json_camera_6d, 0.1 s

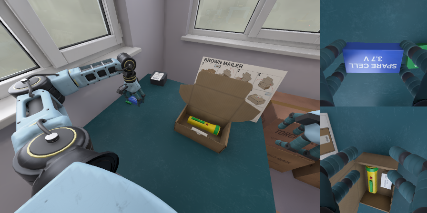R 389 92 321, 18 44 88, -49 82 -31, 39, tips 19 -27 131, 19 28 131, -19 27 131, -19 -28 131. L -147 -39 624, 0 69 73, -85 -38 36, 66, tips 19 40 131, 19 -42 131, -19 -42 131, -19 40 131. Base. Head 35 46. Camera 536, 0 -69 -72
{"right": {"position": [0.389, 0.092, 0.321], "rotation": [0.855, 0.374, -0.360, -0.487, 0.816, -0.310], "gripper": 0.039, "thumb": [0.019, -0.027, 0.131], "index": [0.019, 0.028, 0.131], "middle": [-0.019, 0.027, 0.131], "ring": [-0.019, -0.028, 0.131]}, "left": {"position": [-0.147, -0.039, 0.624], "rotation": [-0.525, 0.617, -0.587, -0.851, -0.382, 0.360], "gripper": 0.066, "thumb": [0.019, 0.040, 0.131], "index": [0.019, -0.042, 0.131], "middle": [-0.019, -0.042, 0.131], "ring": [-0.019, 0.040, 0.131]}, "base": [0.000, 0.000, 0.000], "head": [0.607, 0.803]}

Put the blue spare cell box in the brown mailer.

{"right": {"position": [0.389, 0.092, 0.321], "rotation": [0.855, 0.375, -0.358, -0.487, 0.816, -0.310], "gripper": 0.039, "thumb": [0.019, -0.027, 0.131], "index": [0.019, 0.028, 0.131], "middle": [-0.019, 0.028, 0.131], "ring": [-0.019, -0.028, 0.131]}, "left": {"position": [-0.066, -0.023, 0.595], "rotation": [-0.525, 0.616, -0.587, -0.851, -0.378, 0.364], "gripper": 0.051, "thumb": [0.019, 0.028, 0.130], "index": [0.019, -0.022, 0.130], "middle": [-0.019, -0.022, 0.129], "ring": [-0.019, 0.022, 0.129]}, "base": [0.000, 0.000, 0.000], "head": [0.606, 0.803]}
